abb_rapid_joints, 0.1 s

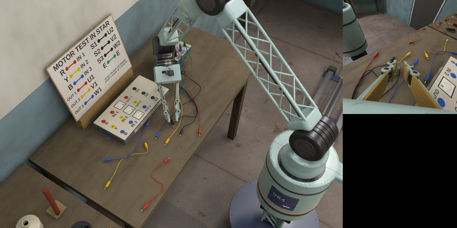R joints 98 47 104 29 71 19, 104 -600 854, 54 49 -68, 67 -74 0, 24. Torso joints 41. Base. Camera 1029 17 2281, -51 -35 -78, -55 83 -1
MoveAbsJ [98.1,47.5,103.8,29.5,71.1,19.1], vmax, fine, tool0;
g_MoveTo 24.2;
Set_torso [41.0];
Set_base [0.0,0.0,0.0];

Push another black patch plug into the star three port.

MoveAbsJ [98.2,48.6,103.6,29.8,70.1,18.2], vmax, fine, tool0;
g_MoveTo 16.3;
